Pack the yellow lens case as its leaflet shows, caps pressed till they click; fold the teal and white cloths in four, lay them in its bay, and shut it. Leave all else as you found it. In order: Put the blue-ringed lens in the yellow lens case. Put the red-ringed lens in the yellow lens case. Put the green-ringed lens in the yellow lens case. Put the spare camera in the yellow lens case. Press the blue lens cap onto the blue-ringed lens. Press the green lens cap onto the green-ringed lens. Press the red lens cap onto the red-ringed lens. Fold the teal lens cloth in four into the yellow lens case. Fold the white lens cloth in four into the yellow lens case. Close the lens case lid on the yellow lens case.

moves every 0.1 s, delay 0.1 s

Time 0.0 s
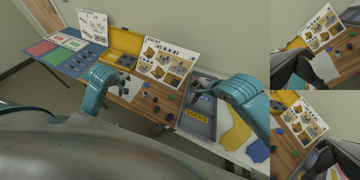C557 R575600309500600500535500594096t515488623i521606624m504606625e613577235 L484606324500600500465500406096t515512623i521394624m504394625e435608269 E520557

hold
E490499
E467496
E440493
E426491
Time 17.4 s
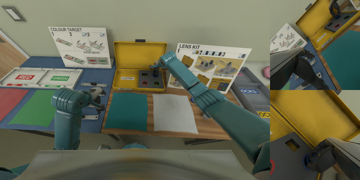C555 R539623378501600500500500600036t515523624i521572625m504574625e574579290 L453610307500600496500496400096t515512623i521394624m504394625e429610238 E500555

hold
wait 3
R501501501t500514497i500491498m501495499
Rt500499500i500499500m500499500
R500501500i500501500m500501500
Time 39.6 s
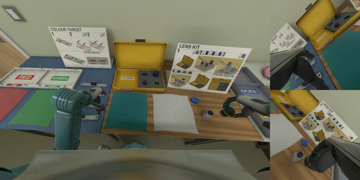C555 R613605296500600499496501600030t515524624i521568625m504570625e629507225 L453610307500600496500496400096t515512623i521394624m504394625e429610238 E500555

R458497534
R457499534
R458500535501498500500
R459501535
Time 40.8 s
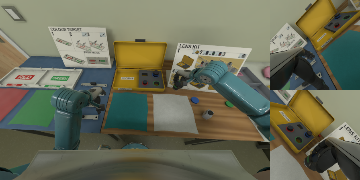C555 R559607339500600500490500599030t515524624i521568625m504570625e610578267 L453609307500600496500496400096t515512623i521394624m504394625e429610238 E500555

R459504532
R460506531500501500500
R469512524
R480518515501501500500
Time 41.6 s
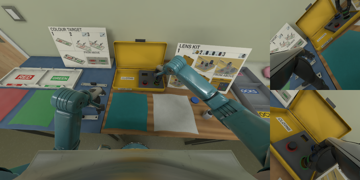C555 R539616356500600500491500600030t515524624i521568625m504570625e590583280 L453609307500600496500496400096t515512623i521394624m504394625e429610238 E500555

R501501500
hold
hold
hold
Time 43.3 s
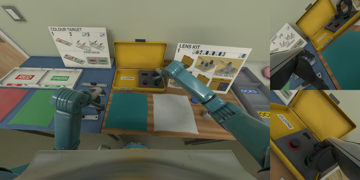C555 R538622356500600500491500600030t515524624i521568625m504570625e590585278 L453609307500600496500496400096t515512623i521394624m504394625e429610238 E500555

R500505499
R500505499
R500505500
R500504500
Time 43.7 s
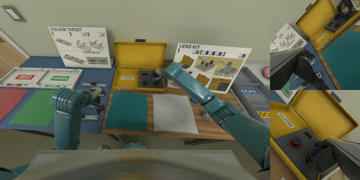C555 R538624355500600500491500600030t515524624i521568625m504570625e590586277 L453609307500600496500496400096t515512623i521394624m504394625e429610238 E500555

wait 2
Rt502520494i499487496m501492497
Rt501508498i500495499m500497499
Rt500499500i500501500m500501500
Rt500499500i500501500m500501500
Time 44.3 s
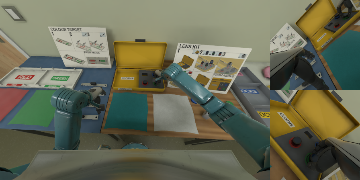C555 R538625355500600500491500600031t516524624i521569625m504571625e589586277 L453609307500600496500496400096t515512623i521394624m504394625e429610238 E500555

Rt500499500i500502500m500502500
Rt500498500i500502500m500502500
Rt500495500i500505500m500505500
Rt500493500i500507500m500506500
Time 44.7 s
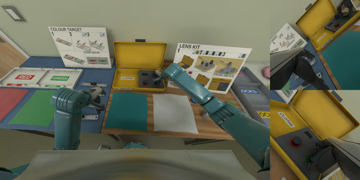C555 R538625355500600500491500600036t515521624i521572625m504573625e589586277 L453609307500600496500496400096t515512623i521394624m504394625e429610238 E500555

Rm500504500
Rt500497500
hold
R500496500
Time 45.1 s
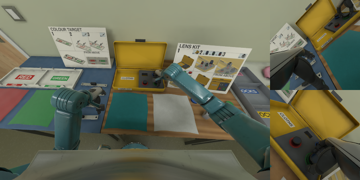C555 R538625355500600500491500600048t515515624i521578625m504578625e590586277 L453609307500600496500496400096t515512623i521394624m504394625e429610238 E500555

R500491500
R501480500
R502472498500499500500e507488506
R513471489500496500500
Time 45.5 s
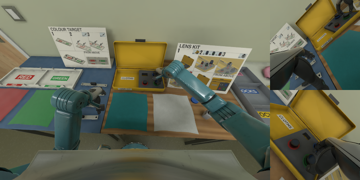C555 R539617355500600500491500600048t515515624i521578625m504578625e591583279 L453610307500600496500496400096t515512623i521394624m504394625e429610238 E500555

R526475478500492500500
R535485470500490500500
R539494467499488500500
R540499466499488500500
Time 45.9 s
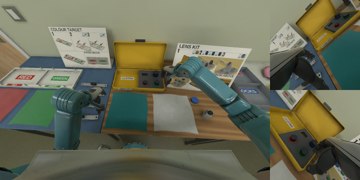C555 R552610344500600501477499597048t515515624i521578625m504578625e607578269 L453610307500600496500496400096t515512623i521394624m504394625e429610238 E500555

R541500466499488500500
R541501465499488500500
R541501466499487500500
R541501466500487500500
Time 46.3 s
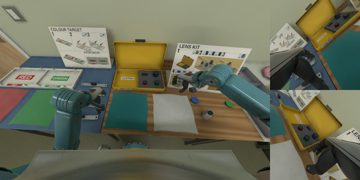C555 R569611330501600500460500592048t515515624i521578625m504578625e625566251 L453610307500600496500496400096t515512623i521394624m504394625e429610238 E500555

R541501466500488501500
R540501465499488501500
R540501466499488500500
R539501467499488500500
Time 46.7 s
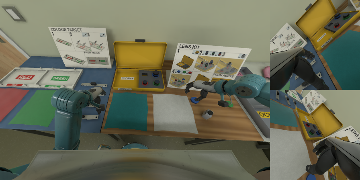C555 R586611315500600500444500583048t515515624i521578625m504578625e634537237 L453610307500600496500496400096t515512623i521394624m504394625e429610238 E500555

R540501468499489500500e498448485
R540502469500489500500e497471481
R539503470500489500500e498486478
R530510475500491500500
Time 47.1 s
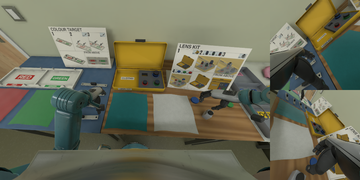C555 R603612301500600500431500573048t515515624i521578625m504578625e633521229 L453610307500600496500496400096t515512623i521394624m504394625e429610238 E500555

R518517484500494500500
R509517492499496500500
R503512497
R500506499
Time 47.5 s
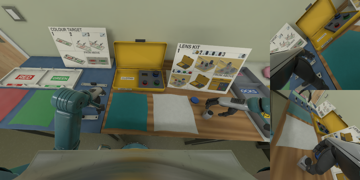C555 R608618297500600500427500568048t515515624i521578625m504578625e634524228 L453610307500600496500496400096t515512623i521394624m504394625e429610238 E500555

R500503500
R500501500
hold
hold
R500504500
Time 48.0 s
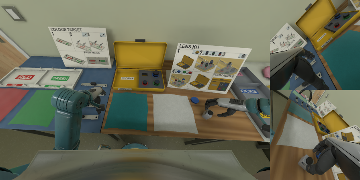C555 R608618297500600500427500568048t515515624i521578625m504578625e634525228 L453610307500600496500496400096t515512623i521394624m504394625e429610238 E500555

R500509500
R500514500
R500517500t500503500i500497500m500497500
R500515500i500498500m500499500
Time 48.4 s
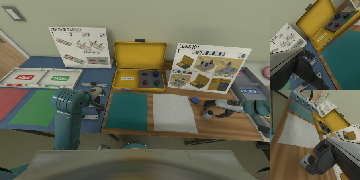C555 R608624297500600500427500568047t515516624i521578625m504578625e634528230 L453610307500600496500496400096t515512623i521394624m504394625e429610238 E500555

R500511500t500512499i499493499m500496499
R500506500t500503500i500497500m500497500
Rt500509499i500494500m500496500
R500500500t500498501i500500501m500499501
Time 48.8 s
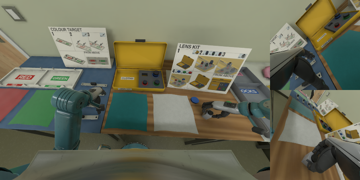C555 R608627297500600500427500568035t515523624i521572625m504573625e634530231 L453610307500600496500496400096t515512623i521394624m504394625e429610238 E500555

Rt500504500i500497500m500499500
Rt501512497i500491498m500495499
Rt502524493i499484495m501491497
Rt502525492i499483495m501491497
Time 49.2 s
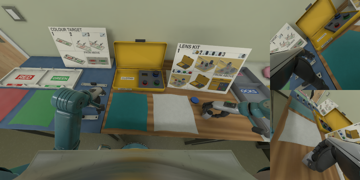C555 R608627297500600500427500568025t515529623i521568625m504570624e634530231 L453610307500600496500496400096t515512623i521394624m504394625e429610238 E500555

Ri499483495m500492498
Rt503524492i500482495m500492498
hold
hold
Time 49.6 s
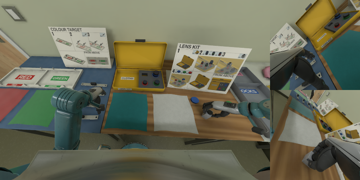C555 R608627297500600500427500568024t515529624i521567625m504569624e634530231 L453610307500600496500496400096t515512623i521394624m504394625e429610238 E500555

hold
R500495500
R500488500
R499476500
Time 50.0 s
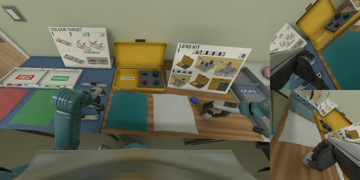C555 R608624297500600500427500568024t515528624i522567625m504568624e634529230 L453610307500600496500496400096t515512623i521394624m504394625e429610238 E500555

R496467503
R486467515500504500500
R474473527500507500500
R465483535500509501500
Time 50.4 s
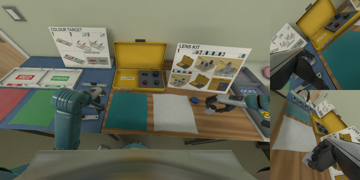C555 R602612303501600500430501572024t515528624i522567625m504568624e634523230 L453610307500600496500496400096t515512623i521394624m504394625e429610238 E500555

R461491538500510501500
R461496540500511501500
R462498541501512500500
R462498542501513500500
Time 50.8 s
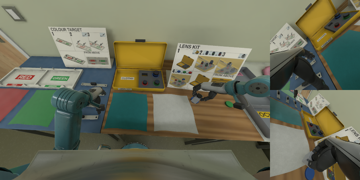C555 R586610319500600499442501581024t515528624i522567625m504568624e634543239 L453610307500600496500496400096t515512623i521394624m504394625e429610238 E500555

R461497541501512500500
R460496540501512500500
R459496539501512499500
R459495538500512499500
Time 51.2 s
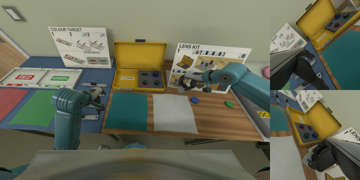C555 R569608336500600500458500591024t515528624i522567625m504568624e622567256 L453610307500600496500496400096t515512623i521394624m504394625e429610238 E500555

R458494538500512500500
R458494537501512500500t504525491
R458495537501512499500
R457497536501512499500
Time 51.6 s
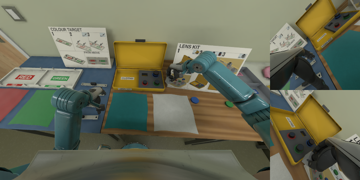C555 R552606352500600500475500597024t516528624i522567625m504568624e604575275 L453610307500600496500496400096t515512623i521394624m504394625e429610238 E500555

R456499536500512500500
R456502535500511500500
R457505535501511499500
R457509534501510499500
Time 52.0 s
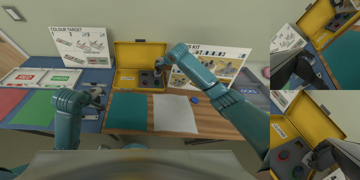C555 R533606367500600499492501600024t516529624i522567625m504568624e582576290 L453610307500600496500496400096t515512623i521394624m504394625e429610238 E500555

R458512532501509500500
R466517526501508500500
R477520518501506499500
R489519509
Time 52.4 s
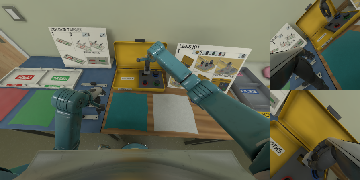C555 R520612378500600499504501600024t516529624i522567625m504568624e566573296 L453610307500600496500496400096t515512623i521394624m504394625e429610238 E500555

R497514503501500500500
R501508501
hold
R500502500
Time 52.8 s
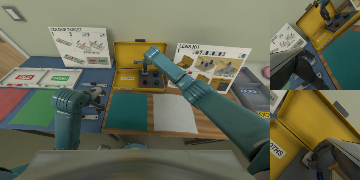C555 R518616379500600500505500600024t516529624i522567625m504568624e561573296 L453610307500600496500496400096t515512623i521394624m504394625e429610238 E500555

hold
hold
hold
R500500500500502500500
R499501499500505500500
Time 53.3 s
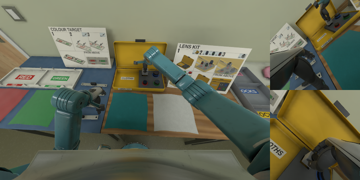C555 R518617379500600500505500600024t516529624i522567625m504568624e560573296 L453610307500600496500496400096t515512623i521394624m504394625e429610238 E500555

R498503498500506500500
R499505499
R500505500
R500505500
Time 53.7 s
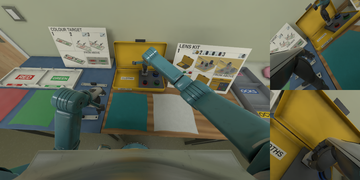C555 R517618379500600500511500599024t516529624i522567625m504568624e559573296 L453610307500600496500496400096t515512623i521394624m504394625e429610238 E500555

R500505500
R500505500
R501506500
R501507499
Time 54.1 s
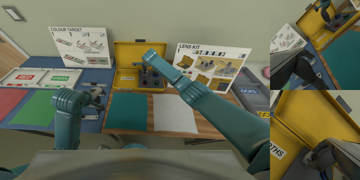C555 R517620379500600500511500599024t516529624i522567625m504568624e558574295 L453610307500600496500496400096t515512623i521394624m504394625e429610238 E500555

R500506499
R500505499
R500505499
R500505500
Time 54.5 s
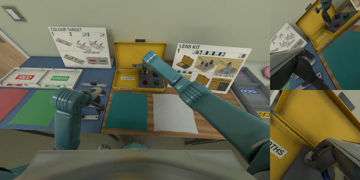C555 R518623379500600500511500599024t515529624i522567625m504569625e558575295 L453610307500600496500496400096t515512623i521394624m504394625e429610238 E500555

R499505500
R499505499
R499504499
hold
